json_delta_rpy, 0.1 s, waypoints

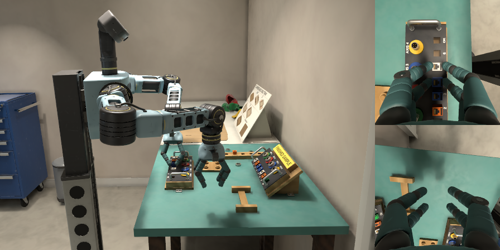R 364 -390 111, 0 0 -100, -99 11 0, 38, tips 18 -27 131, 19 27 131, -19 26 131, -19 -26 131. L 282 -77 64, -9 -41 -91, -98 22 0, 15, tips 19 16 131, 19 -16 131, -19 -17 131, -19 17 131. Base. Camera 115 -1324 561, 18 95 -26, 98 -19 -3

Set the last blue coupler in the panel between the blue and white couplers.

{"right": {"position": {"x": 0.0, "y": -0.1, "z": -0.1}, "thumb": {"thumb_x": 0.0, "thumb_y": -0.1, "thumb_z": 0.0}, "index": {"index_x": 0.0, "index_y": 0.5, "index_z": 0.0}, "middle": {"middle_x": 0.0, "middle_y": 0.3, "middle_z": 0.1}, "ring": {"ring_x": 0.0, "ring_y": 0.1, "ring_z": 0.1}}, "left": {"position": {"x": 0.2, "y": 0.2, "z": -6.4}, "thumb": {"thumb_x": 0.0, "thumb_y": -0.2, "thumb_z": 0.2}, "index": {"index_x": 0.0, "index_y": -0.2, "index_z": 0.1}, "middle": {"middle_x": 0.0, "middle_y": 12.9, "middle_z": -4.7}, "ring": {"ring_x": 0.0, "ring_y": -13.0, "ring_z": -4.9}}}
